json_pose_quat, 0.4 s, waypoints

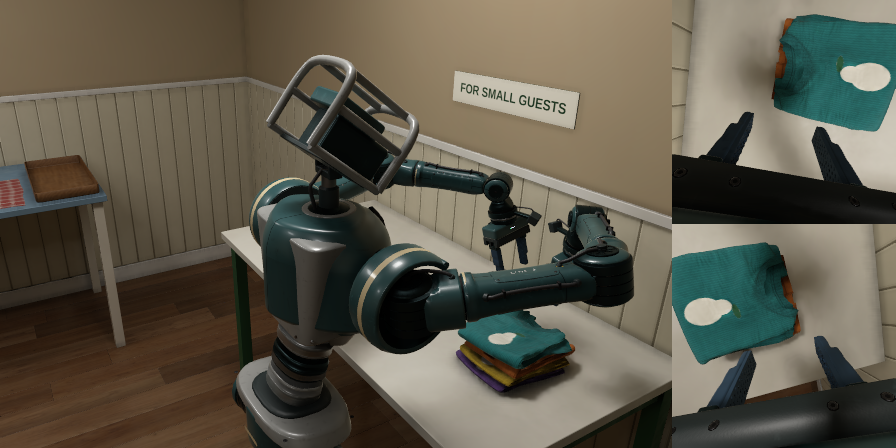R 572 -143 218, 17 21 -96, 98 0 18, 68. L 574 25 216, 17 -19 -97, -98 0 -18, 68. Base. Camera -483 -888 874, 47 80 -38, 86 -51 0
{"right": {"position": [0.572, -0.143, 0.218], "rotation": [0.012, -0.693, -0.708, -0.136], "gripper": 0.068}, "left": {"position": [0.574, 0.025, 0.216], "rotation": [0.007, 0.693, -0.709, 0.130], "gripper": 0.068}, "base": [0.000, 0.000, 0.000]}

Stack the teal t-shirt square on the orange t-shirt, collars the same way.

{"right": {"position": [0.539, -0.154, 0.246], "rotation": [0.022, -0.696, -0.705, -0.135], "gripper": 0.075}, "left": {"position": [0.541, 0.035, 0.244], "rotation": [0.018, 0.693, -0.709, 0.129], "gripper": 0.075}}
